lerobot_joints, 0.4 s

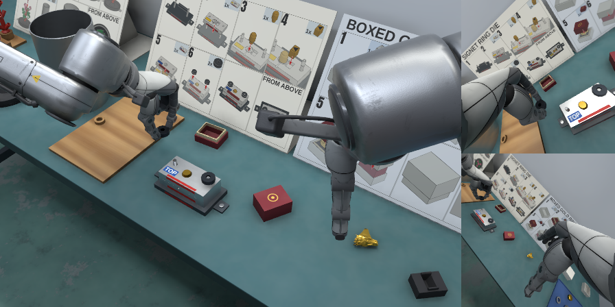R joints 7 100 44 110 -78 100 -151, 384 -411 282, 0 0 -100, 100 0 0, 104, tips 9 -10 133, 25 112 135, 7 113 135, -11 113 131. L joints 119 39 -104 113 72 -53 91, 620 -71 100, 1 0 -100, -95 32 -1, 10, tips 15 -31 134, 16 -67 135, 7 -48 68, -11 -47 60. Torso joints 548. Base. Camera -11 -396 688, 70 21 -69, 28 -96 -1
{"right_j1.pos": 7.1, "right_j2.pos": 99.7, "right_j3.pos": 44.3, "right_j4.pos": 110.4, "right_j5.pos": -78.2, "right_j6.pos": 100.3, "right_j7.pos": -151.0, "right_grip.pos": 100, "right_thumb_x.pos": 8.8, "right_thumb_y.pos": -10.0, "right_thumb_z.pos": 133.1, "right_index_x.pos": 24.9, "right_index_y.pos": 112.2, "right_index_z.pos": 134.9, "right_middle_x.pos": 6.5, "right_middle_y.pos": 112.7, "right_middle_z.pos": 135.3, "right_ring_x.pos": -11.4, "right_ring_y.pos": 113.1, "right_ring_z.pos": 131.4, "left_j1.pos": 118.9, "left_j2.pos": 39.4, "left_j3.pos": -103.9, "left_j4.pos": 113.2, "left_j5.pos": 71.5, "left_j6.pos": -52.9, "left_j7.pos": 91.0, "left_grip.pos": 10, "left_thumb_x.pos": 15.4, "left_thumb_y.pos": -31.3, "left_thumb_z.pos": 133.9, "left_index_x.pos": 16.5, "left_index_y.pos": -67.5, "left_index_z.pos": 135.3, "left_middle_x.pos": 7.2, "left_middle_y.pos": -48.3, "left_middle_z.pos": 67.8, "left_ring_x.pos": -10.8, "left_ring_y.pos": -47.1, "left_ring_z.pos": 60.1, "t1.pos": 548.0, "forward.pos": 0.0, "left.pos": 0.0, "turn_left.pos": 0.0}

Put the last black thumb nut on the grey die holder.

{"right_j1.pos": 7.1, "right_j2.pos": 99.8, "right_j3.pos": 44.2, "right_j4.pos": 110.4, "right_j5.pos": -78.2, "right_j6.pos": 100.2, "right_j7.pos": -150.9, "right_grip.pos": 100, "right_thumb_x.pos": 8.8, "right_thumb_y.pos": -9.9, "right_thumb_z.pos": 133.1, "right_index_x.pos": 24.9, "right_index_y.pos": 112.2, "right_index_z.pos": 134.9, "right_middle_x.pos": 6.5, "right_middle_y.pos": 112.7, "right_middle_z.pos": 135.4, "right_ring_x.pos": -11.4, "right_ring_y.pos": 113.0, "right_ring_z.pos": 131.4, "left_j1.pos": 118.7, "left_j2.pos": 35.3, "left_j3.pos": -102.7, "left_j4.pos": 115.7, "left_j5.pos": 68.4, "left_j6.pos": -55.5, "left_j7.pos": 97.8, "left_grip.pos": 0, "left_thumb_x.pos": 17.4, "left_thumb_y.pos": -52.5, "left_thumb_z.pos": 127.0, "left_index_x.pos": 19.9, "left_index_y.pos": -46.8, "left_index_z.pos": 127.5, "left_middle_x.pos": 7.2, "left_middle_y.pos": -47.8, "left_middle_z.pos": 68.2, "left_ring_x.pos": -10.8, "left_ring_y.pos": -46.4, "left_ring_z.pos": 60.5, "t1.pos": 548.1, "forward.pos": 0.0, "left.pos": -0.2, "turn_left.pos": 0.0}
